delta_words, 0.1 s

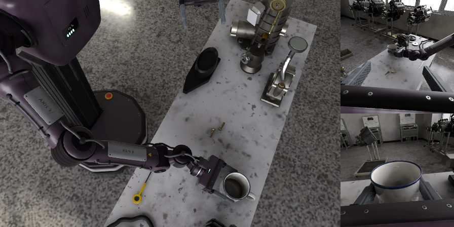R 224 901 170, 87 17 -46, -47 0 -88, 80. L 115 633 637, 14 33 -94, -99 3 -14, 110. Camera 1747, 1 90 44, 100 -1 0

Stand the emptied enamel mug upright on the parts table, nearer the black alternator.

R near 1 tipaway 0 open 30 L right 0 tipaway 0
